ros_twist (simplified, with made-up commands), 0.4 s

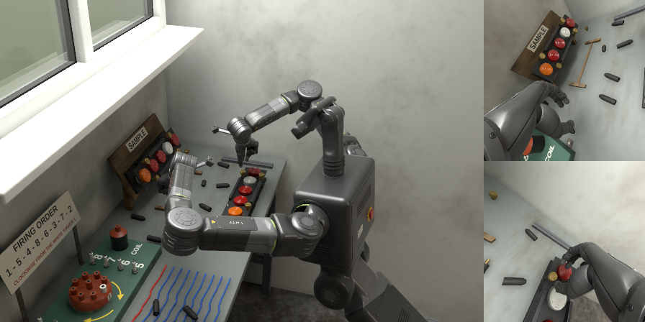R 489 -271 120, 1 -1 -100, 18 -98 1, 34, tips 15 22 125, 24 71 125, 6 71 125, -10 40 66, -21 39 59. L 539 121 152, 0 0 -100, -86 50 0, 35, tips 14 -22 124, 24 -72 126, 6 -72 125, -10 -40 66, -22 -39 59. Base. Camera -294 1261 1132, 39 -77 -51, -88 -47 2

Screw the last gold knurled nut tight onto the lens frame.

right_twist: {linear: {x: 0.000, y: -0.001, z: 0.011}, angular: {x: 0.01, y: 0.01, z: 0.00}}
right_gripper: {position: 0.034}
right_thumb: {thumb_x: 0.000, thumb_y: 0.000, thumb_z: 0.000}
right_index: {index_x: 0.000, index_y: 0.000, index_z: 0.000}
right_middle: {middle_x: 0.000, middle_y: 0.000, middle_z: 0.000}
right_ring: {ring_x: 0.000, ring_y: 0.000, ring_z: 0.000}
right_little: {little_x: 0.000, little_y: 0.000, little_z: 0.000}
left_twist: {linear: {x: 0.000, y: 0.000, z: 0.000}, angular: {x: 0.00, y: 0.00, z: 0.00}}
left_gripper: {position: 0.035}
left_thumb: {thumb_x: 0.000, thumb_y: 0.000, thumb_z: 0.000}
left_index: {index_x: 0.000, index_y: 0.000, index_z: 0.000}
left_middle: {middle_x: 0.000, middle_y: 0.000, middle_z: 0.000}
left_ring: {ring_x: 0.000, ring_y: 0.000, ring_z: 0.000}
left_little: {little_x: 0.000, little_y: 0.000, little_z: 0.000}
cmd_vel: {linear: {x: 0.000, y: 0.000}, angular: {z: 0.000}}
